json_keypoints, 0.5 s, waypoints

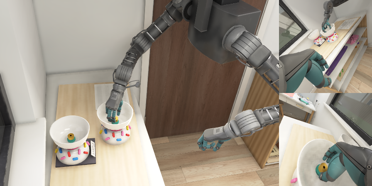R 576 38 138, 1 1 -100, 81 59 1, 39, tips 15 20 125, 23 74 126, 6 74 126, -10 40 66. L 320 448 212, 0 0 -100, -77 64 0, 30, tips 15 -25 124, 23 -69 126, 6 -69 125, -10 -40 66. Base. Camera 1007 1047 1183, -38 -68 -63, -89 45 4
{"right": {"points": [574.8, 37.5, 258.2, 551.9, 20.7, 137.9, 599.5, 55.7, 138.5], "thumb": [15.1, 19.7, 124.7], "index": [23.4, 74.0, 125.7], "middle": [6.2, 73.6, 125.6], "ring": [-9.8, 39.9, 66.0]}, "left": {"points": [320.6, 447.9, 332.1, 301.0, 463.8, 212.1, 339.1, 431.7, 212.0], "thumb": [14.9, -24.6, 124.0], "index": [23.3, -69.4, 125.7], "middle": [6.1, -69.3, 125.5], "ring": [-10.2, -40.2, 65.6]}, "base": [0.0, 0.0, 0.000]}

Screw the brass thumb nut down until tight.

{"right": {"points": [574.9, 37.5, 252.8, 556.6, 17.4, 132.5, 594.6, 59.8, 133.1], "thumb": [15.1, 21.2, 124.6], "index": [23.4, 72.9, 125.8], "middle": [6.2, 72.6, 125.1], "ring": [-9.8, 40.3, 65.5]}, "left": {"points": [320.9, 447.9, 332.4, 301.3, 463.8, 212.5, 339.5, 431.7, 212.4], "thumb": [15.0, -25.0, 124.0], "index": [23.4, -70.0, 125.4], "middle": [6.0, -69.8, 125.2], "ring": [-10.2, -40.4, 65.3]}, "base": [0.1, -0.1, 0.000]}
